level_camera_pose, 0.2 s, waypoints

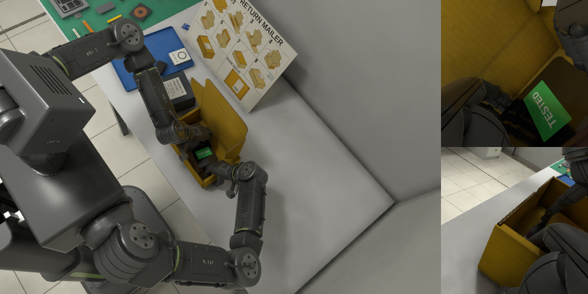R 93 1160 330, -20 96 -19, -70 0 71, 18, tips 13 24 105, 17 54 106, 3 54 105, -11 54 102, -23 56 92. L 45 1149 459, 1 100 0, -89 1 -46, 69, tips 13 1 105, 17 -80 106, 4 -82 106, -11 -82 103, -23 -78 90. Base. Camera 1934, 10 93 36, 99 -11 0
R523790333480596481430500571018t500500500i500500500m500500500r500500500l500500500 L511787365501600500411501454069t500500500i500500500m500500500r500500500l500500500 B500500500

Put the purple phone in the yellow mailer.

R523790333480596481430500571017m500499500r500501500 L512790365501600500412501453055t500481501i500513501m500504500r500504500l500499500
